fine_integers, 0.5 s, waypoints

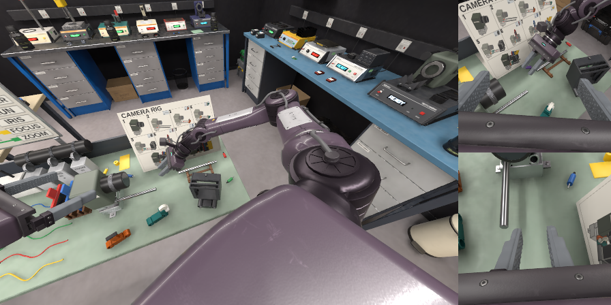R 576 -112 97, 34 70 -63, 90 -43 0, 30. L 471 80 365, 34 -78 -53, -92 -38 -3, 110. Base. Camera 108 -55 678, 43 -45 -78, -72 -69 0
57602,-11194,9715,-21000,-13270,-10040,2983,47127,7985,36518,19559,-13368,11174,11000,0,0,0

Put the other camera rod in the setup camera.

50039,-30062,7211,-20789,-13210,-10232,2983,47157,7918,36506,19564,-13373,11183,11000,-12,-16,-2
